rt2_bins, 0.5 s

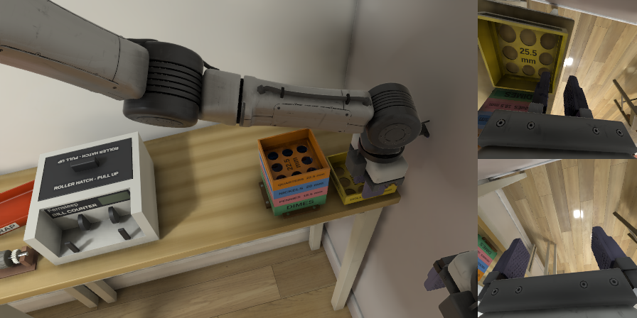R 517 30 172, 0 0 -100, 0 -100 0, 94. L 540 303 62, 0 0 -100, 3 -100 0, 24. Camera 294 -33 620, 3 64 -77, 98 -18 -11

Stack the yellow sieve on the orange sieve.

0 128 128 128 128 128 128 0 128 128 120 128 128 128 189
